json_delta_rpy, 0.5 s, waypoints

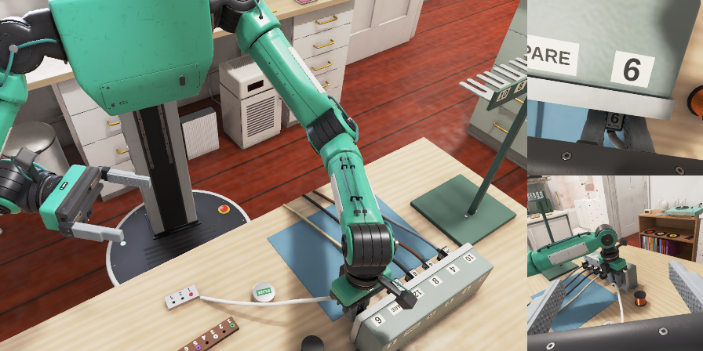R 527 -134 325, 55 83 -7, 83 -55 4, 110. L 730 218 45, 8 1 -100, 13 -99 0, 17. Camera 1031 -127 840, -65 30 -70, 42 91 0

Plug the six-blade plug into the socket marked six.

{"right": {"position": {"x": 0.4, "y": 0.2, "z": -0.2}, "rotation": {"roll": -0.1, "pitch": 0.1, "yaw": 0.0}}, "left": {"position": {"x": 7.5, "y": 1.9, "z": -0.6}, "rotation": {"roll": 0.0, "pitch": 0.2, "yaw": 0.0}, "grip": 0.07}}
